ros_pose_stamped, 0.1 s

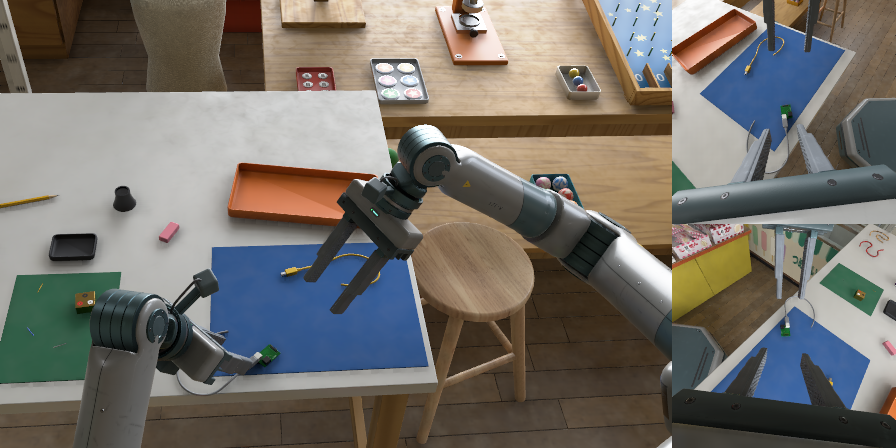R 628 -64 98, 8 59 -80, 100 -6 6, 59. L 637 109 71, 9 -55 -83, -99 -15 -1, 45. Camera 79 441 1015, 51 -48 -72, -64 -77 6
right_pose: {position: {x: 0.6278, y: -0.0644, z: 0.0982}, orientation: {x: -0.684, y: -0.658, z: -0.247, w: 0.196}}
right_gripper: {position: 0.0589}
left_pose: {position: {x: 0.6367, y: 0.1085, z: 0.0712}, orientation: {x: 0.724, y: -0.626, z: 0.222, w: 0.186}}
left_gripper: {position: 0.0453}

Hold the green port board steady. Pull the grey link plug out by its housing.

right_pose: {position: {x: 0.6389, y: -0.0119, z: 0.0684}, orientation: {x: -0.642, y: -0.709, z: -0.202, w: 0.208}}
left_pose: {position: {x: 0.6358, y: 0.1019, z: 0.0642}, orientation: {x: 0.726, y: -0.626, z: 0.214, w: 0.187}}
